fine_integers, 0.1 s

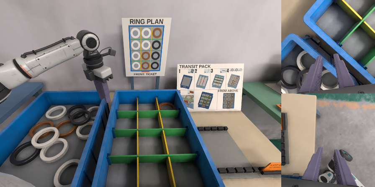R 370 -382 969, 0 0 -100, -91 -42 0, 28. L 484 407 929, 7 -2 -100, -18 -98 1, 28. Base. Camera 148 41 1291, 72 38 -58, 47 -89 0
37042,-38192,96924,-26463,16886,62,2810,48442,40662,92919,31153,-2753,1102,2834,0,0,0

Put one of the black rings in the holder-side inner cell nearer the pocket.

37019,-41899,95778,-25528,18320,-59,2810,45265,44732,92864,31171,-2769,607,2834,-1,0,0
